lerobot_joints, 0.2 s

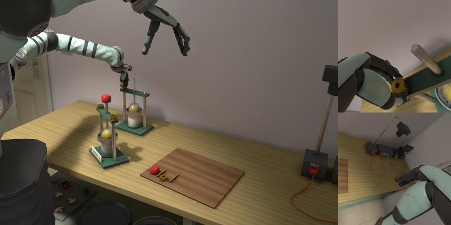R joints 128 56 -92 87 -109 92 -150, 508 -108 559, 0 0 -100, 100 0 0, 81, tips 13 -10 103, 18 89 104, 3 90 105. L joints 40 90 -53 82 80 -78 105, 438 638 221, 0 0 -100, -36 -93 0, 22, tips 13 -22 104, 20 -57 105, 5 -56 105. Torso joints 392. Base. Camera 368 -883 723, 18 90 -39, 98 -18 4
{"right_j1.pos": 128.0, "right_j2.pos": 55.7, "right_j3.pos": -92.0, "right_j4.pos": 86.7, "right_j5.pos": -109.2, "right_j6.pos": 92.2, "right_j7.pos": -149.8, "right_grip.pos": 100, "right_thumb_x.pos": 12.6, "right_thumb_y.pos": -10.3, "right_thumb_z.pos": 103.3, "right_index_x.pos": 17.8, "right_index_y.pos": 89.0, "right_index_z.pos": 104.3, "right_middle_x.pos": 3.4, "right_middle_y.pos": 89.6, "right_middle_z.pos": 105.3, "left_j1.pos": 40.1, "left_j2.pos": 90.0, "left_j3.pos": -52.9, "left_j4.pos": 81.6, "left_j5.pos": 80.0, "left_j6.pos": -78.4, "left_j7.pos": 105.3, "left_grip.pos": 28, "left_thumb_x.pos": 13.2, "left_thumb_y.pos": -21.7, "left_thumb_z.pos": 104.4, "left_index_x.pos": 20.3, "left_index_y.pos": -56.8, "left_index_z.pos": 105.5, "left_middle_x.pos": 5.0, "left_middle_y.pos": -56.3, "left_middle_z.pos": 104.9, "t1.pos": 391.9, "forward.pos": 0.0, "left.pos": 0.0, "turn_left.pos": 0.0}

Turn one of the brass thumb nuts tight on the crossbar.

{"right_j1.pos": 127.9, "right_j2.pos": 55.7, "right_j3.pos": -92.0, "right_j4.pos": 86.5, "right_j5.pos": -109.2, "right_j6.pos": 92.1, "right_j7.pos": -149.9, "right_grip.pos": 100, "right_thumb_x.pos": 12.6, "right_thumb_y.pos": -10.3, "right_thumb_z.pos": 103.3, "right_index_x.pos": 17.8, "right_index_y.pos": 89.0, "right_index_z.pos": 104.3, "right_middle_x.pos": 3.4, "right_middle_y.pos": 89.6, "right_middle_z.pos": 105.3, "left_j1.pos": 32.7, "left_j2.pos": 95.5, "left_j3.pos": -50.2, "left_j4.pos": 82.4, "left_j5.pos": 83.0, "left_j6.pos": -52.8, "left_j7.pos": 68.8, "left_grip.pos": 8, "left_thumb_x.pos": 13.0, "left_thumb_y.pos": -26.7, "left_thumb_z.pos": 103.5, "left_index_x.pos": 19.2, "left_index_y.pos": -52.9, "left_index_z.pos": 104.4, "left_middle_x.pos": 5.0, "left_middle_y.pos": -53.8, "left_middle_z.pos": 104.8, "t1.pos": 391.9, "forward.pos": 0.0, "left.pos": 0.0, "turn_left.pos": 0.0}
